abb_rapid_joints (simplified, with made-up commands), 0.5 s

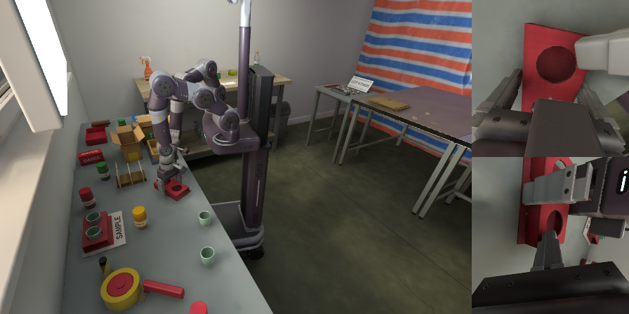R joints -40 24 68 74 -38 -40 101, 364 180 49, 26 74 -62, 21 58 78, 0. L joints 12 44 11 126 -1 -1 -58, 341 249 20, 0 0 -100, -73 -68 0, 94. Torso joints 694. Base. Camera 237 1204 775, -18 -83 -53, -98 20 2
T_ROB_R: MoveAbsJ [-39.8,23.6,68.4,74.2,-38.0,-40.2,100.9], v10, fine, tool0;
T_ROB_R: g_MoveTo 0.0;
T_ROB_L: MoveAbsJ [12.0,43.6,11.4,126.5,-1.4,-1.5,-57.9], v10, fine, tool0;
T_ROB_L: g_MoveTo 94.0;
Set_torso [694.1];
Set_base [0.0,0.0,0.0];

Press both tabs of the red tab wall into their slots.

T_ROB_R: MoveAbsJ [-40.1,23.6,68.0,74.6,-38.3,-38.8,101.4], v10, fine, tool0;
T_ROB_R: g_MoveTo 5.0;
T_ROB_L: MoveAbsJ [12.0,43.3,8.4,128.8,-5.2,-0.1,-54.1], v30, fine, tool0;
